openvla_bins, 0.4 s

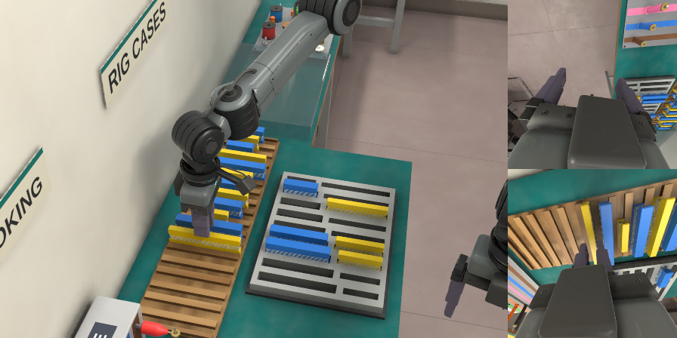R -93 105 1241, 0 76 65, 22 -63 74, 18. L 314 200 887, -1 76 65, -88 -31 36, 94. Base. Camera 953, 1 -76 -65

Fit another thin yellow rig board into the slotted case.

128 136 135 128 128 128 49 128 128 128 128 128 128 255 128 128 128
